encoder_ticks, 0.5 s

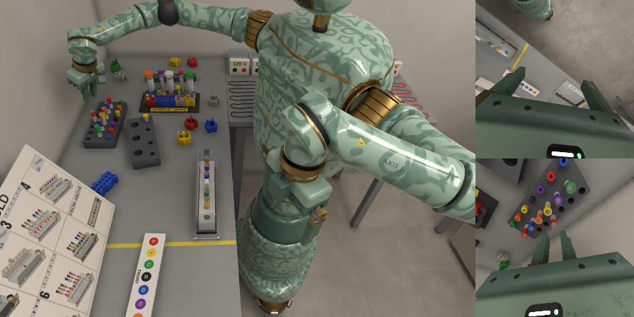R joints 100 50 -106 64 -122 92 -134, 579 -468 153, 12 -20 -97, 85 53 -1, 22. L joints 137 70 -108 119 158 -127 95, 355 329 327, 1 0 -100, 0 100 0, 110. Torso joints 400. Base. Camera 619 559 805, -38 -59 -72, -87 50 5
3189,2615,840,2777,657,3100,526,22,3602,2842,819,3405,3848,598,3129,110,400,0,0,2048

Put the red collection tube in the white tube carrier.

3105,2598,857,2699,680,3004,508,22,3602,2841,819,3405,3849,597,3130,110,400,0,0,2048
